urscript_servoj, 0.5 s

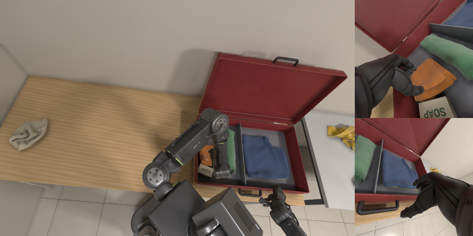R joints 105 62 -128 128 33 -51 83, 484 -209 987, 10 2 -99, 98 16 10, 71, tips 13 -2 105, 18 81 105, 3 81 105, -11 81 102, -23 82 89. L joints 105 5 -142 117 60 -77 162, 434 106 901, 6 4 -100, -75 -66 -7, 44, tips 13 -11 104, 18 -68 105, 3 -68 105, -11 -68 102, -23 -70 92. Torso joints 787. Base. Camera -13 129 1965, 38 26 -89, 74 -66 12
servoj([1.8413, 1.0743, -2.2307, 2.2340, 0.5742, -0.8857, 1.4495]) # right
rq_move(32) # right
set_thumb([0.013, -0.002, 0.105]) # right
set_index([0.018, 0.081, 0.105]) # right
set_middle([0.003, 0.081, 0.105]) # right
set_ring([-0.011, 0.081, 0.102]) # right
set_little([-0.023, 0.082, 0.089]) # right
servoj([1.8257, 0.0960, -2.4803, 2.0427, 1.0438, -1.3384, 2.8313]) # left
rq_move(117) # left
set_thumb([0.013, -0.011, 0.104]) # left
set_index([0.018, -0.068, 0.105]) # left
set_middle([0.003, -0.068, 0.105]) # left
set_ring([-0.011, -0.068, 0.102]) # left
set_little([-0.023, -0.070, 0.092]) # left
set_torso([0.787])
set_base([0.000, 0.000, 0.0000])

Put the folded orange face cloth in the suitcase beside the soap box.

servoj([1.8451, 1.0754, -2.2306, 2.2345, 0.5791, -0.8858, 1.4460]) # right
rq_move(33) # right
set_middle([0.003, 0.082, 0.105]) # right
servoj([1.9423, 0.2270, -2.4475, 2.1228, 1.0729, -1.2634, 2.6727]) # left
set_index([0.018, -0.067, 0.105]) # left
set_middle([0.004, -0.067, 0.105]) # left
set_torso([0.786])
set_base([0.000, 0.000, -0.0002])
